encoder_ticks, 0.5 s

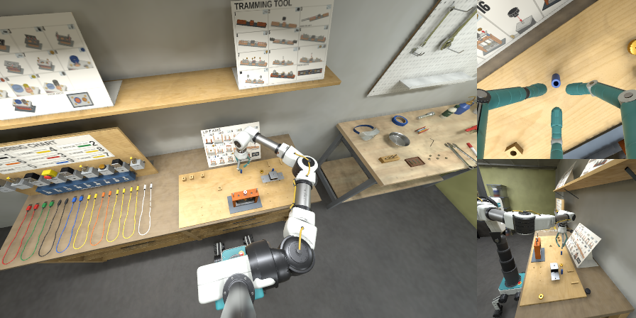R joints 82 37 -86 77 -96 88 14, 596 -156 107, -1 -1 -100, -89 -45 1, 29, tips 0 -21 200, 18 10 199, -18 11 199. Torso joints 435. Base. Camera 52 -22 1087, 53 -11 -84, -21 -98 0
2983,2466,1067,2925,953,3051,2202,29,0,-21,200,18,10,199,-18,11,199,435,0,0,2048

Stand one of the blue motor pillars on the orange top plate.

2973,2465,1064,2923,943,3036,2202,29,0,-21,200,18,10,199,-18,11,199,435,0,0,2048
